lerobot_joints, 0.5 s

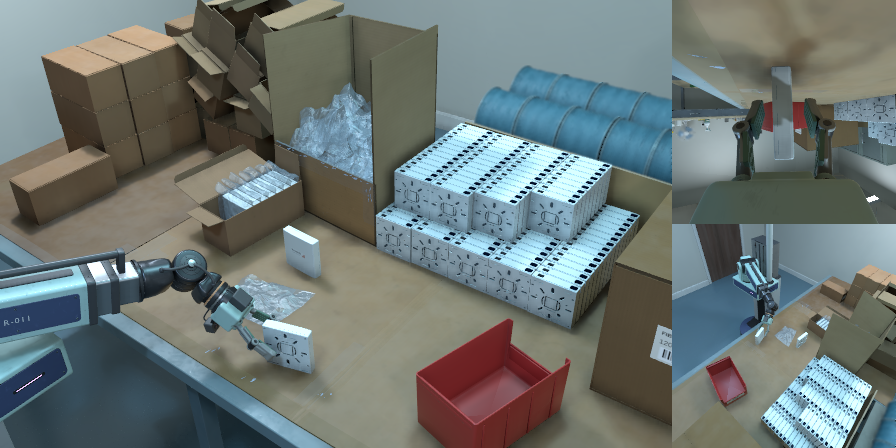R joints -69 80 24 24 -51 -54 75, 399 522 50, 76 24 -60, -29 96 0, 52. Torso joints 589. Camera 1236 -220 1071, -55 62 -56, 77 64 -5
{"j1.pos": -69.5, "j2.pos": 79.6, "j3.pos": 23.7, "j4.pos": 23.7, "j5.pos": -51.4, "j6.pos": -53.8, "j7.pos": 74.7, "grip.pos": 54, "t1.pos": 589.1}

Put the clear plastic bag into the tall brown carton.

{"j1.pos": -74.8, "j2.pos": 86.3, "j3.pos": 8.9, "j4.pos": 8.9, "j5.pos": -42.1, "j6.pos": -60.5, "j7.pos": 85.7, "grip.pos": 57, "t1.pos": 589.0}
